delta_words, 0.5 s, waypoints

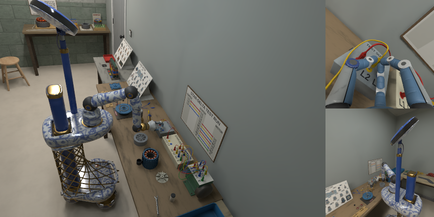R 133 1203 1404, 83 22 52, 56 -18 -81, 5, tips 0 -14 145, 7 6 143, -5 6 142. Base. Camera 1302, 7 59 80, 99 -11 0

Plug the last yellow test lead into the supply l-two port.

R right 2 down 4 tipaway 1 tipright 2 close 5t500515492i489489491m511491491 B500500500
